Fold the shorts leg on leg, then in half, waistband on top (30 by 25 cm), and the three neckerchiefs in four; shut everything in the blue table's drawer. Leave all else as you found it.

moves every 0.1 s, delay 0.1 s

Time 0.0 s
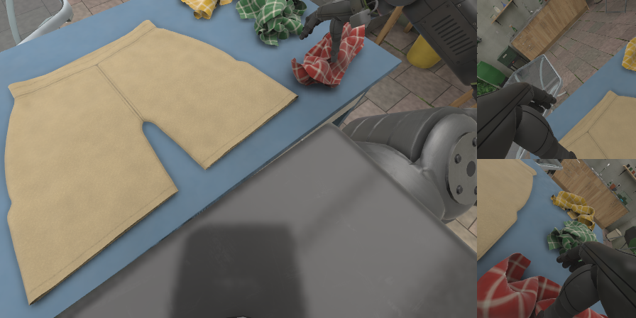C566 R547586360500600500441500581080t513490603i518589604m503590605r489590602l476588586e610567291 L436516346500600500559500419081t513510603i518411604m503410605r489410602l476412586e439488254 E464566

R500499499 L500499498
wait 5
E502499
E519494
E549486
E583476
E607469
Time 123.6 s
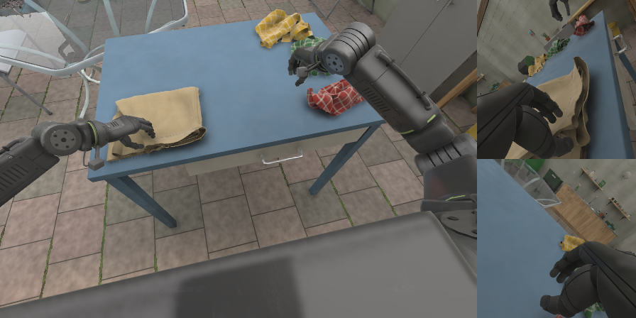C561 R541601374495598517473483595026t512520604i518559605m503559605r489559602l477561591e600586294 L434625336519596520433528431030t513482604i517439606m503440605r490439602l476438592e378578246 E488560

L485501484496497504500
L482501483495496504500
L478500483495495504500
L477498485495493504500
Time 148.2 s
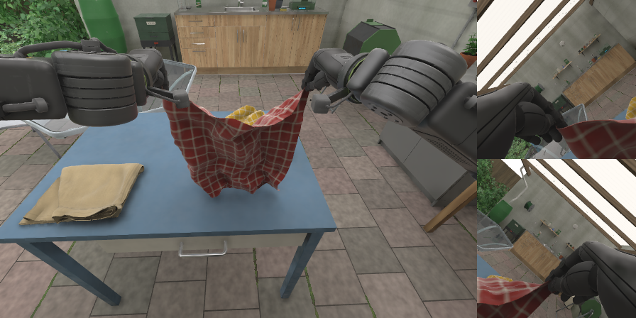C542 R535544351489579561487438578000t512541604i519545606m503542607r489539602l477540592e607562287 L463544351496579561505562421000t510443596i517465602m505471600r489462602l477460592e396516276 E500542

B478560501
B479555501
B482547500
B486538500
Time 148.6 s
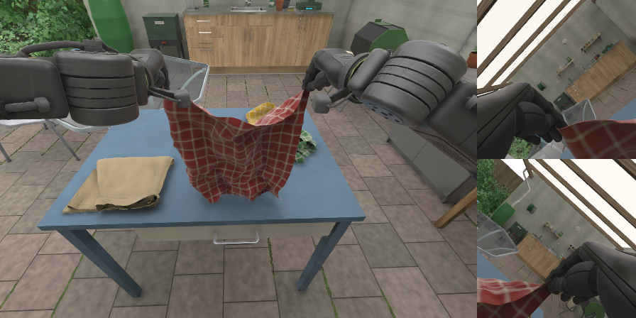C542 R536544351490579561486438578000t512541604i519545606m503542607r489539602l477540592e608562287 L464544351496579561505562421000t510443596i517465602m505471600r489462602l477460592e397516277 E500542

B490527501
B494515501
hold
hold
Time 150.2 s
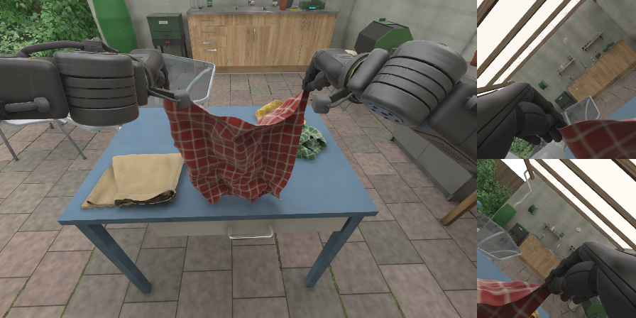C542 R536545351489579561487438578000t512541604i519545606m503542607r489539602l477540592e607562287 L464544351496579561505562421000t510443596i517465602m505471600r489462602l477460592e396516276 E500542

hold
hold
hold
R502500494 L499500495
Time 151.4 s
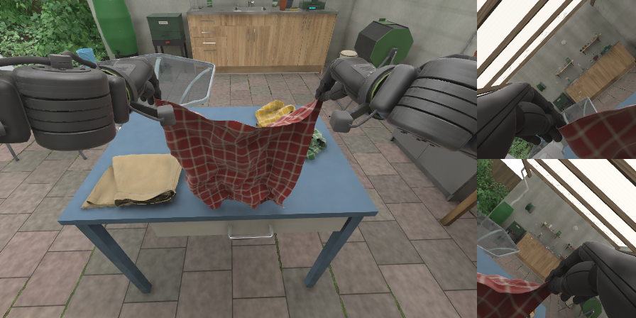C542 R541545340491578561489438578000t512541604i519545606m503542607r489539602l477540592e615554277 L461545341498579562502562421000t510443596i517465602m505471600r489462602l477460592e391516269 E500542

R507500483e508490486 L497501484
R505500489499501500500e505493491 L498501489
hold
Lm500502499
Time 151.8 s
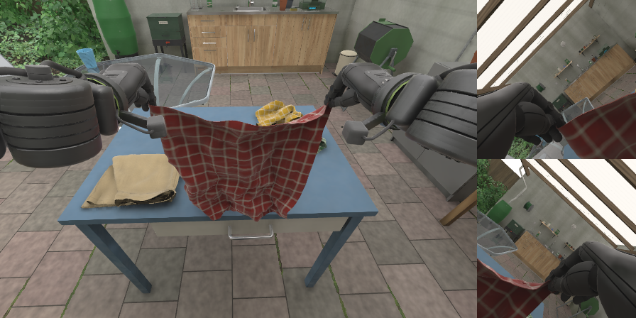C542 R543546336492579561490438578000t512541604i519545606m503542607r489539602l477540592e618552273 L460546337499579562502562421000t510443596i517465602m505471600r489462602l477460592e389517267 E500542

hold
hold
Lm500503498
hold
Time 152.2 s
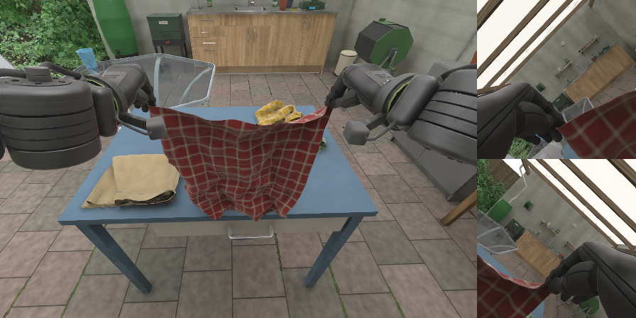C542 R543546336492579561490439578000t512541604i519545606m503542607r489539602l477540592e618552273 L460546337499579562502562421000t510443596i517464603m505470600r489462602l477460592e389517267 E500542

hold
L501499499
hold
hold
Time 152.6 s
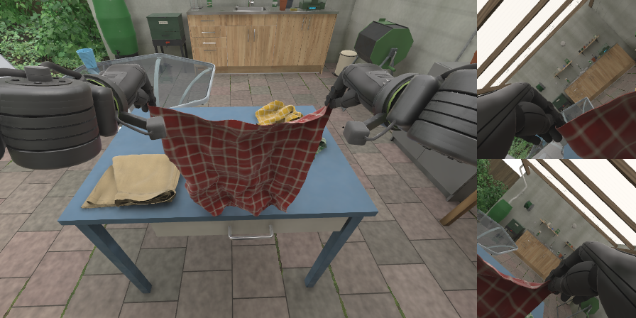C542 R543546336492579561490439578000t512541604i519545606m503542607r489539602l477540592e618552273 L461546337499579562502562421000t510443596i517464603m504470600r489462602l477460592e390517267 E500542

hold
hold
hold
hold
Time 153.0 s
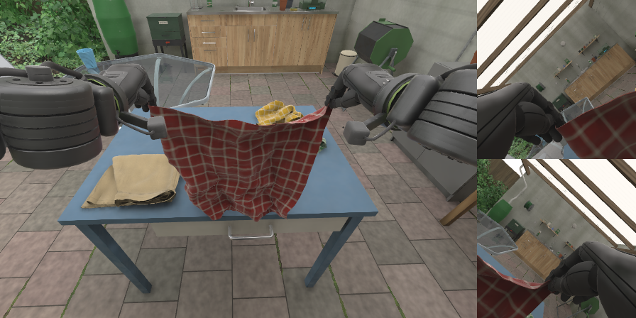C542 R543546336492579561490439578000t512541604i519545606m503542607r489539602l477540592e618552273 L461546337499579562502562421000t510443596i517464603m504470600r489462602l477460592e390516267 E500542

R499501499499499499500 L498500497500502500500
R498502500498497499500 L496501496499504500500
R497503500498495499500e504499495 L494503495498506500500
R497504500497494499500 L493504495497506500500
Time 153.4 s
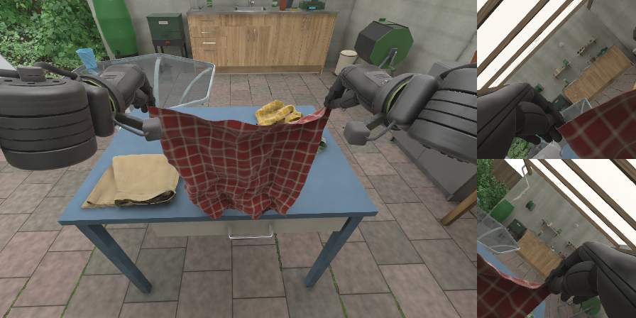C542 R542546336491580559488440579000t512541604i519545606m503542607r489539602l477540592e618552273 L460546336501579561499561421000t510443596i517464603m504470600r489462602l477460592e387518265 E500542

R498506501496493500500 L492505495496507500500
R498507501496492500500 L492506495496507500500
R498509501496492499500 L493508495495508500500
R498511501496492499500 L494510496496508500500
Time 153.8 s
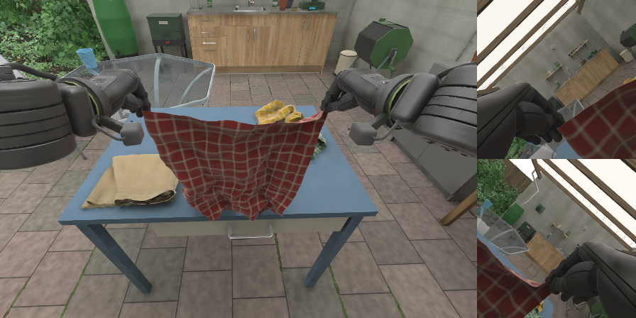C542 R541549337487583555480444580000t512541604i519544606m503542607r489539602l477540592e620552271 L457549335505582557492557418000t510443596i517464603m504470600r489462602l477460592e383524262 E500542

R499512500496493499500 L496511496496508500500
R500514500496493499500 L497513497496508500500
R500517499497494499500 L498515497496506500500
R500520499497495499500 L499518498497505501500
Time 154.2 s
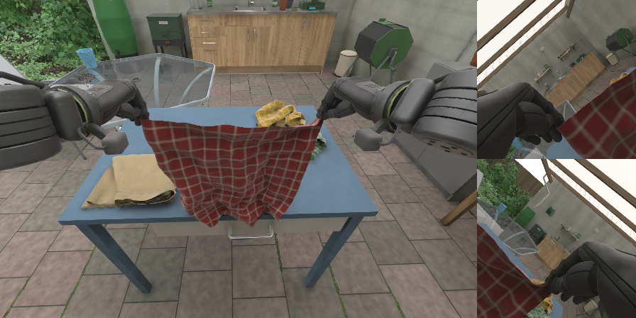C542 R541554337484585550473447581000t512541604i519544606m503542607r489539602l477540592e621554268 L456553334510585552485553417000t510443596i517464603m504470600r489462602l477460592e379529259 E500542

R501524498498496499500 L500522498497504501500
R501526498497497499500 L500525499498504501500
R500529498497496499500 L500528499498504500500
R500529499497496499500 L500530498498504500500
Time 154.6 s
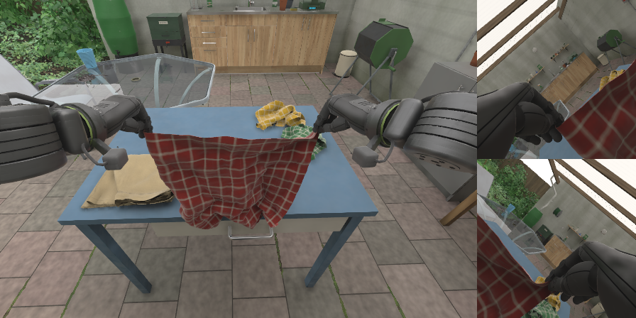C542 R541562337482587547469450581000t511541604i519544606m503542607r489539602l477540592e622557266 L456561334512586549480551416000t510443596i517464603m504470600r489462602l477460592e378533259 E500542

R500530499498496499500 L500531498497504501500
R500530499498496499500 L500531499497504501500
R500529503 L499530502
R500527508499500500500 L499529505
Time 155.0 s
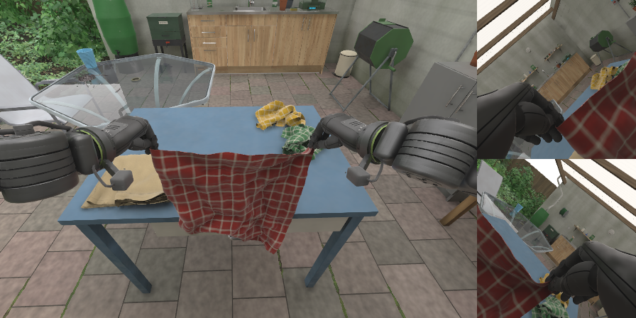C542 R541573337481588544465452581000t511542604i519544606m503542607r489539602l477540592e623560263 L456571334513588546476548415000t510443596i517464603m504470600r489462602l477460592e377537261 E500542

R499526516499502500500 L499528513499499500500
R499525523e492510514 L499526521
R499523527500503500500e490510517 L500524527500498500500
R499519529501503500500e489509518 L500520529500497500500
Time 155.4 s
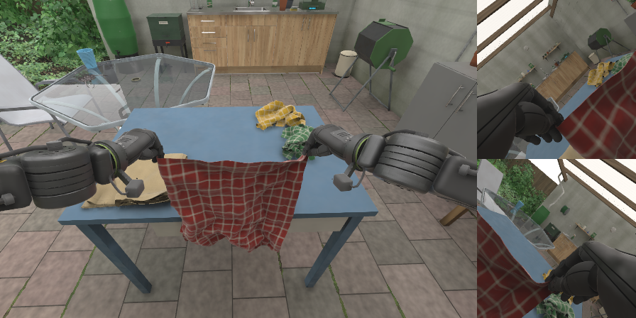C542 R541581344482588543467453582000t511542604i519544606m503542607r489539602l477540592e621563267 L456581340512588545477547415000t510443596i517464603m504470600r489462602l477460592e379539266 E500542

R499515529501504500500 L499516529501496500500
R499512529501504500500 L499513529501496500500
R499510530501504500500 L499511530502496500500
R498509531502504500500 L499510531502496500500
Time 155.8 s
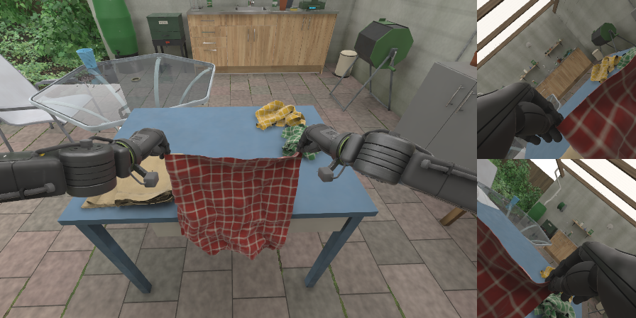C542 R541586354484588545470453583000t512542604i519544606m503542607r489539602l477540592e617566273 L456586350510588547481548414000t510443596i517464603m504470600r489462602l477460592e383540273 E500542

R498508532502504500500 L499508532502496499500
R499508532502504500500 L499508533502496499500e516500522
R499508531502504501500 L499508532502496499500
R499509531502504501500 L499509531502496500500
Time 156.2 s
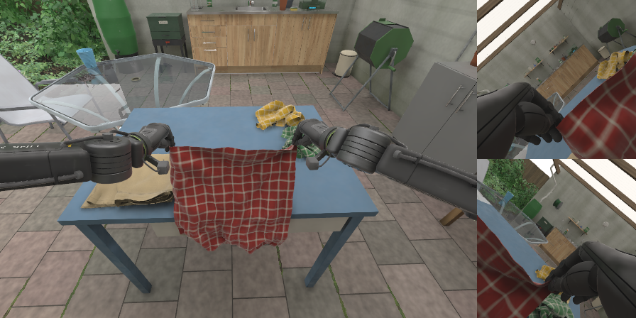C542 R540589365486587547474451583000t512541604i519544606m503542607r489539602l477540592e613569279 L456589362509587548485549414000t510443596i517464603m504470600r489462602l477460592e387540280 E500542

R499510530502505501500 L499510531502496500500
R499511530e484505517 L499511530502496500500
R499512529502504500500 L499512530501496500500
R499512529502504500500 L500512529501496500500
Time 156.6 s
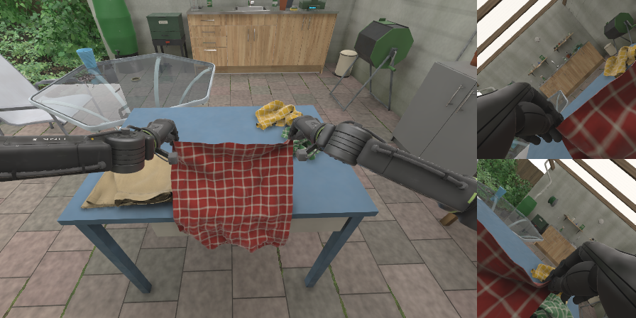C542 R540593375487586549478450584000t512541604i519544606m503542607r489539602l477540592e608572284 L455593372507586550489551414000t510443596i517464603m504470600r489462602l477460592e392542286 E500542

R499513527501504500500 L500512528502496500500
R499513527501504500500 L499513527502496500500e518508518
R499513526502504500500 L499514526502496500500
R499513526502504500500 L499514526
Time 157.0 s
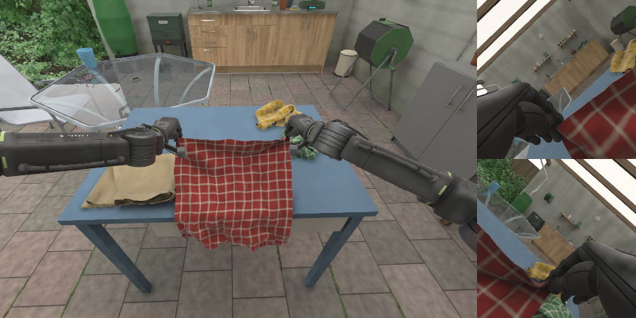C543 R540597385489586550482449584000t512541604i519544606m503542607r489539602l477540592e602574289 L455597382505586551493552415000t510443596i517464603m504470600r489462602l477460592e398545292 E500542

R499513524 L500513525501497500500
R499513524501503500500 L499513524501497500500
R499514522501503500500 L499513523501497500500
R499514521501504500500 L499514522501497500500
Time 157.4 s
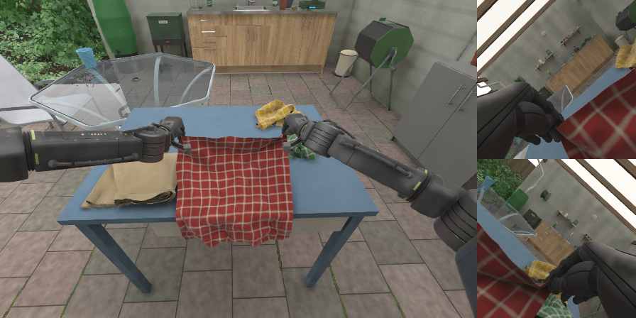C543 R540602393491585551485448584000t512541604i519544606m503542607r489539602l477540592e596577293 L455602390503585552496552415000t510443596i517464603m504470600r489462602l477460592e403548296 E500542

R499514520 L500514520501497500500
R499514519501503500500 L500514519501497500500e519513513
R499513518501503500500 L500514518501497500500e519510511
R499513516 L500513516
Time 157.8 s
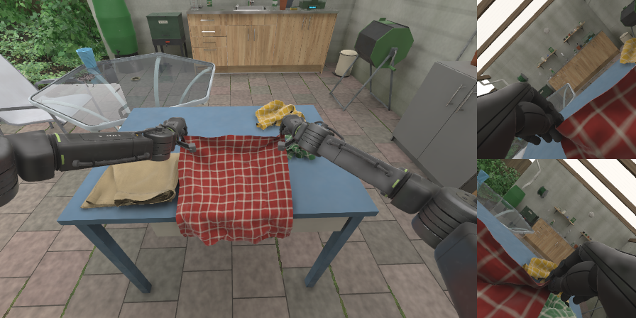C543 R539607400492585552487447584000t512541604i519544606m503542607r489539602l477540592e590580296 L455607397501585553499553415000t510443596i517464603m504470600r489462602l477460592e409553300 E500542

R499509510500502500500 L499509511501498500500
R500504505
hold
hold
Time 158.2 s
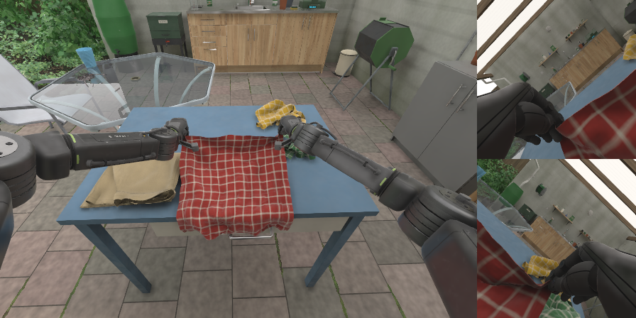C543 R539609403493585552489447584000t512541604i519544606m503542607r489539602l477540592e587580297 L454609401500585553500553415000t510443596i517464603m504470600r489462602l477460592e412554302 E500542

hold
hold
hold
hold
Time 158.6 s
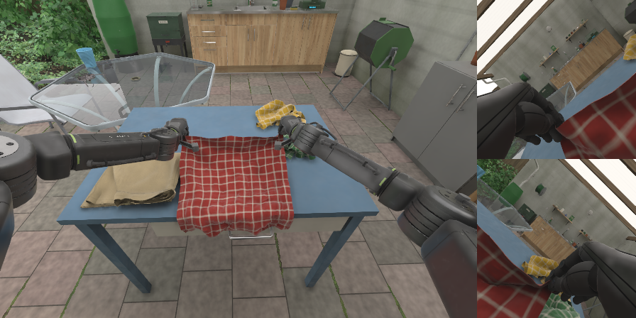C543 R539609403493585552489447584000t512541604i519544606m503542607r489539602l477540592e586580297 L454609401500585553500553415000t510443596i517464603m504470600r489462602l477460592e412554302 E500542

hold
R500503503500501500500 L500503504500499500500
R500507508 L500508509
R499511512500502500500 L500511512500498500500
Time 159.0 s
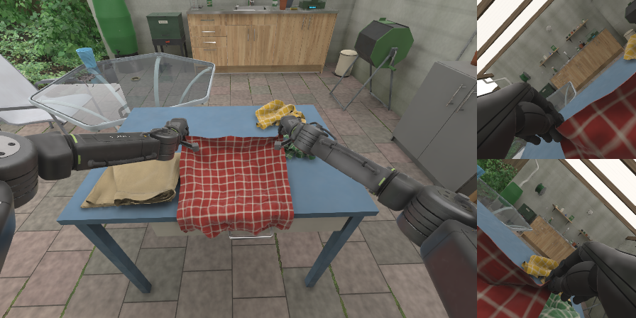C542 R539610404494585552489447584000t512541604i519544606m503542607r489539602l477540592e585580298 L454610402500585553501553415000t510443596i517464603m504470600r489462602l477460592e413555303 E500542

R499512512501502500500e481501508 L500512512
R499511511501502500500 L500511511500498500500
R500509508501502500500 L499509509
R499506505 L500506505
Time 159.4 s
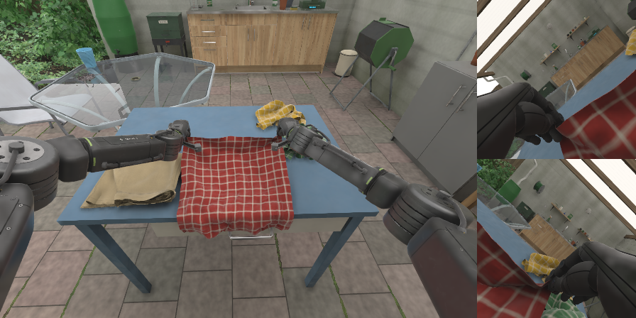C543 R539615408494585553491447584000t512541604i519544606m503542607r489539602l477540592e580581300 L454615406499585553502553415000t510443596i517464603m504470600r489462602l477460592e418559304 E500542

hold
R500500500
hold
Lt508481484
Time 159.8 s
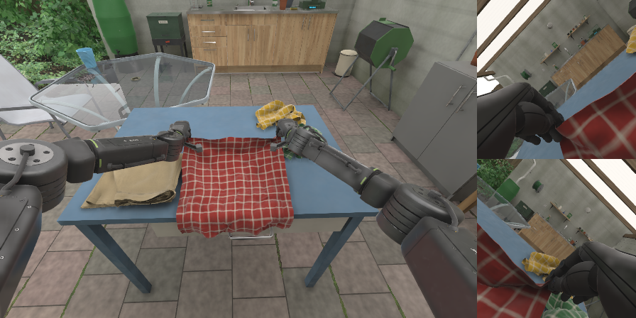C543 R539616409495585553492447584000t512541604i519544606m503542607r489539602l477540592e579582300 L454616407499585553502553415000t510443596i517464603m504470600r489462602l477460592e419560305 E500542

hold
hold
L500499499
hold
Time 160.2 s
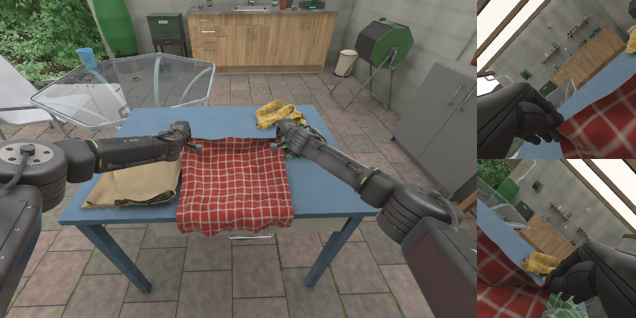C543 R539616409495585553492447584000t512541604i519544606m503542607r489539602l477540592e579582300 L454616407499585553502553415000t510442596i517464603m504470600r489462602l477460592e419560305 E500542

hold
R501499499
hold
E500503
E500516
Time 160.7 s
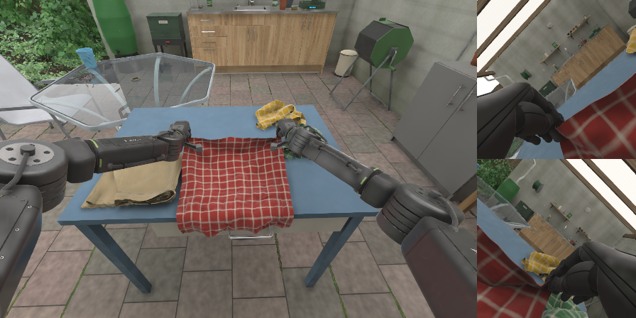C543 R539616410495585553492447584000t512541604i519544606m503542607r489539602l477540592e579582300 L454616407499585553502553415000t510442596i517464603m504470600r489462602l477460592e419560305 E500542

E500531
E500535
hold
hold
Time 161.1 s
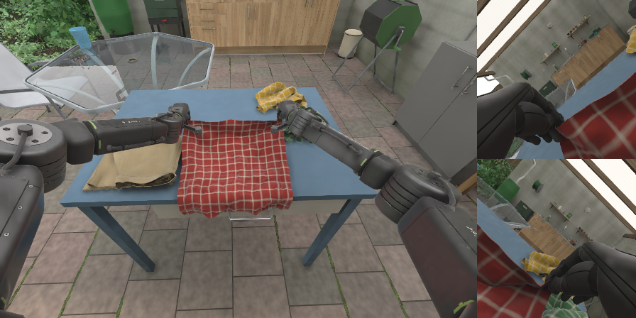C549 R539613411495585553492447584000t512541604i519544606m503542607r489539602l477540592e579580301 L454613408499585553502553415000t510442596i517464603m504470600r489462602l477460592e419558306 E500548

hold
hold
hold
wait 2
R500499505 L499500505
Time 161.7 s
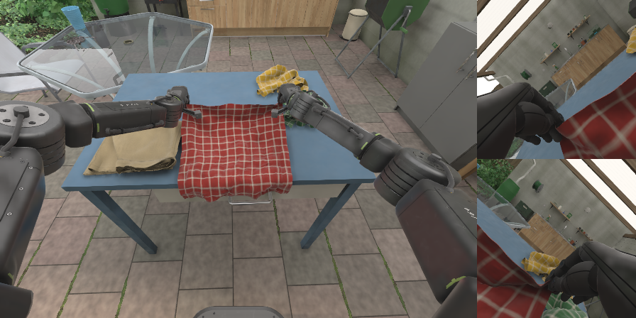C550 R539613411495585553492447584000t512541604i519544606m503542607r489539602l477540592e579579301 L454613408499585553502553415000t510442596i517464603m504470600r489462602l477460592e419557306 E500550

R500500511501500500500 L497501512501500500500
R500501516 L496501517502500500500
R500501517502500500500 L495501517
R500500515 L496500514502500500500
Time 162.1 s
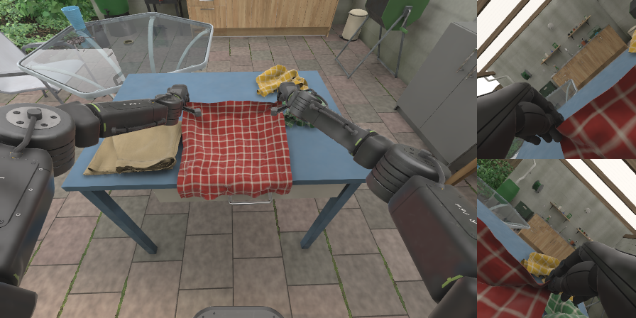C550 R539613416495584554491446584000t512541604i519544606m503542607r489539602l477540592e573578304 L453613413499584554502554416000t510442596i517464603m504470600r489462602l477460592e423560307 E500550

R500499510502501500500 L497499510502500500500
R500496502502501500500 L498497503t508482485
R500493494 L499493495502500500500
R501488485 L500488486
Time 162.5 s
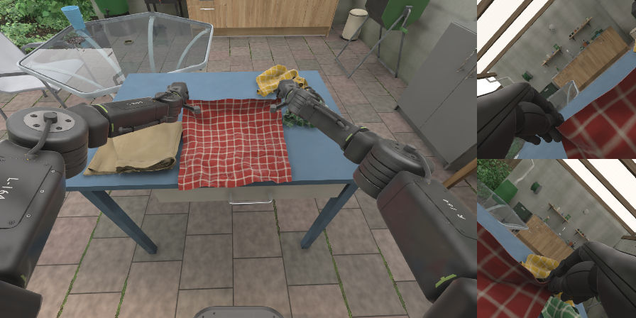C550 R539613418495583555492444583000t512541604i519544606m503542607r489539602l477540592e570577305 L453613416499583555502555417000t510442596i517464603m504470600r489462602l477460592e425561308 E500550

R501483477 L501483477e479483495
R501481471 L501481471
R502481468 L501481467
R501484467501500500500 L501485467500500500500
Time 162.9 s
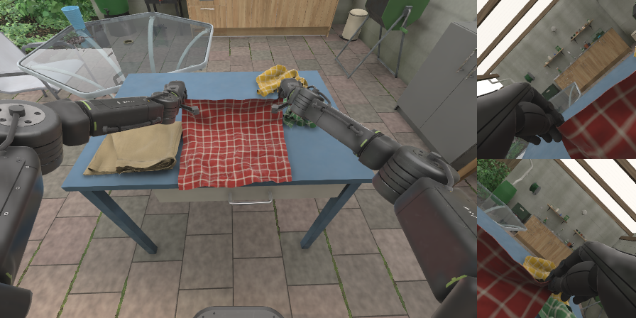C550 R539607411495583556492444582000t512541604i519544606m503542607r489539602l477540592e581579301 L453608408499582557502557418000t510442596i517464603m504470600r489462602l477460592e416555305 E500550

R501488467 L501488468
R501491467501499501500e526503485 L501490468501500500500
R501492467501499501500e525502485 L501492467
R502493466e523502485 L501492466501500500500e482492488
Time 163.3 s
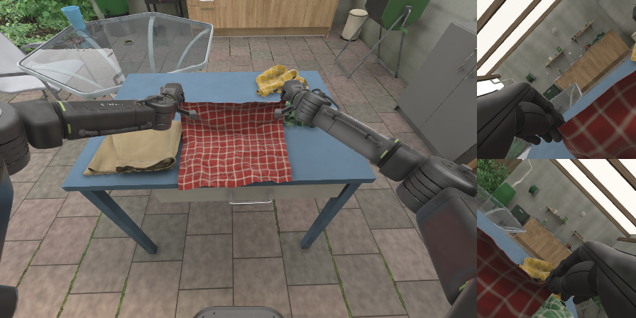C550 R540604400495582557492443582000t512541604i519544606m503542607r489539602l477540592e590580295 L453604398499582557503557418000t510442596i517464603m504470600r489462602l477460592e407552301 E500550

R501493466501500500500e521503484 L501493466501500500500e483493488
R501494465501500500500e520503484 L501494465e484494488
R501496465501500500500e519503484 L501495465501500500500e484497488
R501497465501500500500e518503484 L501497465501500500500e485499488
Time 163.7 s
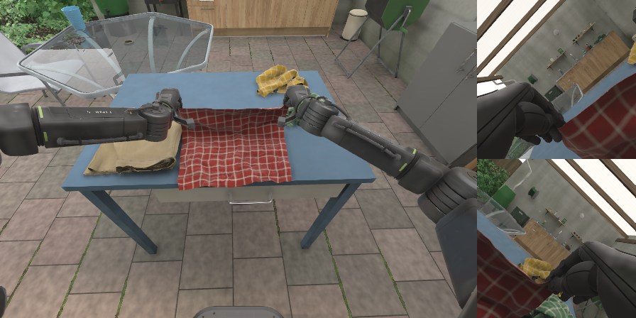C550 R540602389494581558492442581000t512541604i519544606m503542607r489539602l477540592e598581290 L453602387499581558503558419000t510442596i517464603m504470600r489462602l477460592e401550297 E500550

R501499466501500500500 L501498465e485500488
R501501466501500500500 L501501466501500500500e488502490
R501503466501500501500 L501503466502500500500e487503489
R501506466502500500500 L501506466
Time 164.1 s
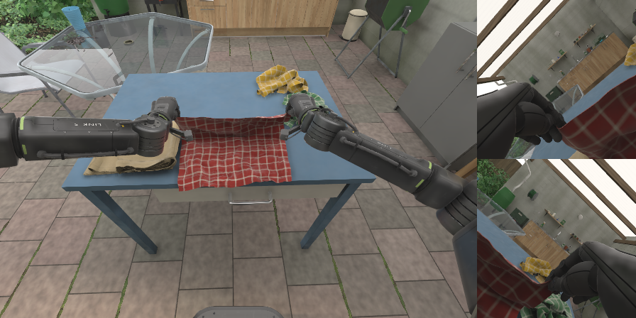C550 R540602378494580559492441580000t512541604i519544606m503542607r489539602l477540592e603582284 L454602376499580560503560420000t510442596i517464603m504470600r489462602l477460592e396550293 E500550

R502508467 L501508467
R501510468501500500500 L501510468501500500500
R501511469501500500500 L501511469
R501512470 L501512470501500500500e496509495
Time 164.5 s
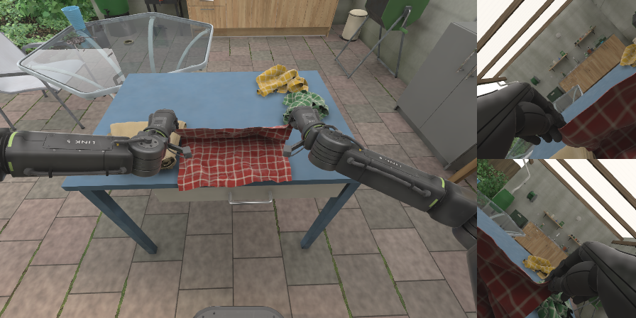C550 R541605368494579560492439579000t512541604i519544606m503542607r489539602l477540592e607584278 L454605365499579561503561421000t510442596i517464603m504470600r489462602l477460592e393553289 E500550

R501512472501500500500 L501512472501500500500
R501512474501500501500 L501512474502500500500
R501513476502500501500 L501513476e493517492
R500513478 L501513478e494519492
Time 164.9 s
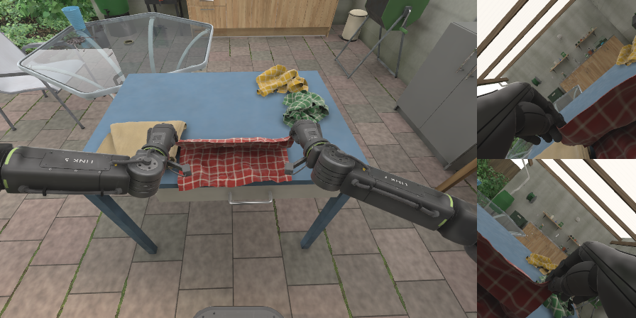C550 R541609359494578562492438578000t512541604i519544606m503542607r489539602l477540592e610587273 L454609356499578562503562422000t510442596i517464603m504470600r489462602l477460592e391556288 E500550

R500514480 L501514480501500500500e495521492
R500514482501500500500 L501514481502500501500e496522492
R501515483 L500515483e496523491
R501515484501500500500 L500514485e497521491
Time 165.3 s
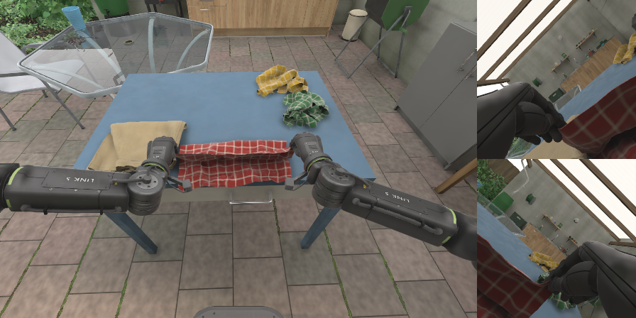C550 R541613354494578563492437577000t512541604i519544606m503542607r489539602l477540592e611588270 L454613351498578563502563423000t510442596i517464603m504470600r489462602l477460592e389562285 E500550

R501514486 L500514486501500500500e498519492
R500513488501500500500 L500513487e498515493
R500511490 L501511489e499513495
R500507493501500500500 L500508493501500500500
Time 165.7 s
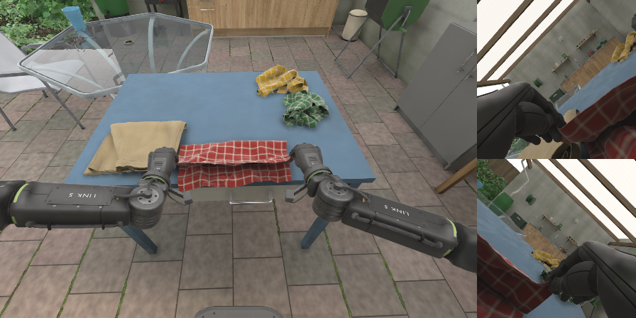C550 R541618349494577563492436577000t512541604i519544606m503542607r489539602l477540592e612591266 L454618346498577564502564423000t510442596i517464603m504470600r489462602l477460592e388569282 E500550

L500504496
hold
hold
hold
R498504499 L500502498
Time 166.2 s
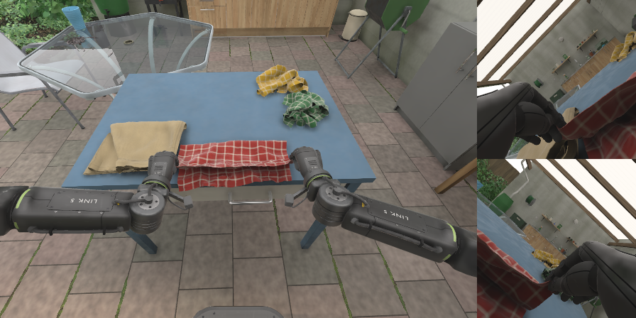C550 R541619348494577564492436576000t512541604i519544606m503542607r489539602l477540592e612591265 L454619346498576564502565424000t510442596i517464603m504470600r489462602l477460592e388570282 E500550

R497508500 L500504497e500507497
R495513501499501500500 L500507496501500500500e500511495
R494516501 L500508495e500512494
R493519501498500500500 L500510494e500512494
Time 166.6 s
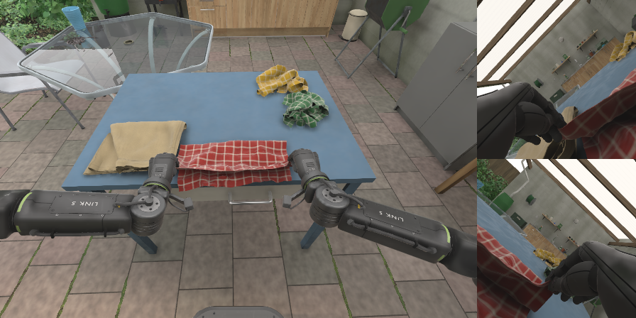C550 R540623349494577563492436577000t512541604i519544606m503542607r489539602l477540592e610593266 L454622345498576565502565424000t510442596i517464603m504470600r489462602l477460592e388573281 E500550

R493521500498500500500 L500510493501500500500e500512494
R494521500498500500500 L500511493502500500500e501514494
R495520500498500500500 L500511494e501513494
R497519500498500500500 L500511494e501512494
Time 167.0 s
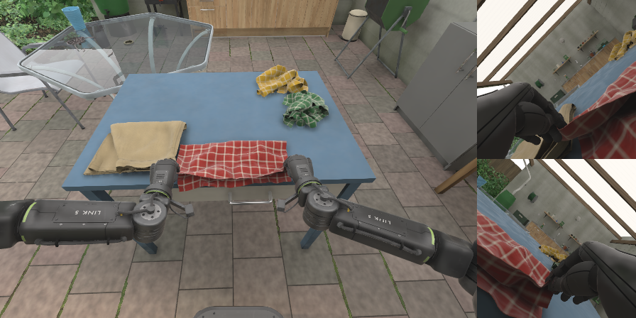C550 R538630349494579561492438578000t512541604i519544606m503542607r489539602l477540592e607597266 L454625343498575566502566425000t510442596i517464603m504470600r489462602l477460592e388578278 E500550

R498518500497500500500 L501510494501500500500e501511495
R498515499 L501509494e500511494
R499512499498500500500 L500507495501500500500e500510494
R499508499 L500504497
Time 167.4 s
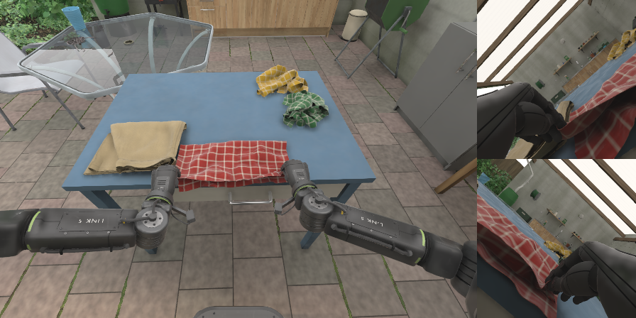C550 R537636349494580559492440580000t512541604i519544606m503542607r489539602l477540592e606598266 L455628341498574567502567426000t510442596i517464603m504470600r489462602l477460592e389581277 E500550

R500504499499500499500
hold
hold
hold
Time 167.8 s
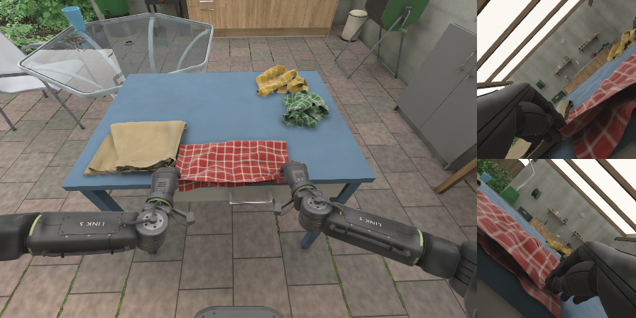C550 R537636349494581559492441580000t512542604i519544606m503542607r489539602l477540592e606599267 L455629341498574567502567426000t510442596i517464603m504470600r489462602l477460592e389582276 E500550

hold
hold
hold
L500500500
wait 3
R500501497 L501500498
R500501495 L501501497501500500500e500505496
R501501493 L501503496e499508493
R501501491 L500503496502500500500e499509492
